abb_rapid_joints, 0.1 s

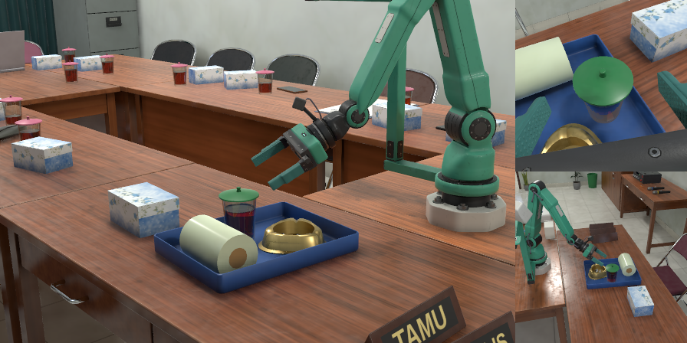R joints 28 9 143 -33 169, 401 -217 912, 76 -41 -50, -39 -91 16, 110. Camera 1326 874 1325, -61 -74 -28, -77 64 -3
MoveAbsJ [28.5,9.4,143.3,-32.9,169.2], vmax, fine, tool0;
g_MoveTo 109.8;

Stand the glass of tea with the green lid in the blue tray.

MoveAbsJ [28.5,-2.5,141.2,-18.9,169.2], vmax, fine, tool0;
